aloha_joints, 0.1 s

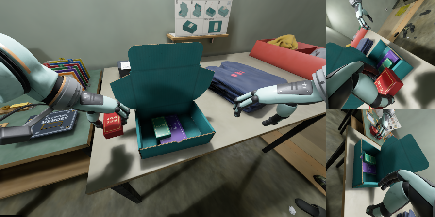R joints 102 109 -51 132 135 -73 17, 447 -234 971, 14 -10 -98, 57 82 0, 48, tips 12 9 105, 18 69 105, 4 69 105. L joints 96 81 -46 129 124 -78 24, 467 126 931, 13 5 -99, -32 95 1, 39, tips 13 -12 105, 18 -63 105, 3 -64 105. Torso joints 86. Base. Head -2 24. Camera 276 -3 1176, 71 -3 -70, -3 -100 1
[1.682, 1.412, -0.802, 2.248, 2.162, -1.368, 0.412, 0.48, 0.013, -0.012, 0.105, 0.018, -0.063, 0.105, 0.003, -0.064, 0.105, 1.779, 1.899, -0.882, 2.308, 2.352, -1.281, 0.300, 0.59, 0.012, 0.009, 0.105, 0.018, 0.069, 0.105, 0.004, 0.069, 0.105, 0.086, 0.000, 0.000, 0.000, -0.034, 0.410]

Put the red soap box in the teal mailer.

[1.759, 1.229, -0.874, 2.192, 2.064, -1.395, 0.521, 0.30, 0.015, -0.044, 0.095, 0.017, -0.042, 0.100, 0.004, -0.052, 0.102, 1.780, 1.903, -0.881, 2.310, 2.354, -1.279, 0.299, 0.60, 0.012, 0.009, 0.105, 0.018, 0.070, 0.105, 0.004, 0.069, 0.105, 0.086, 0.000, 0.000, 0.000, -0.033, 0.410]
